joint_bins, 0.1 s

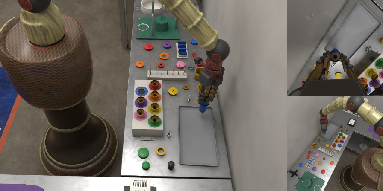R joints 17 49 22 63 0 45 35, 727 -215 127, 1 0 -100, -79 -61 0, 36. Torso joints 356. Camera 474 -974 1093, -1 62 -78, 100 1 0

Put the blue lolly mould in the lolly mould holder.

128 115 132 141 127 125 121 61 128
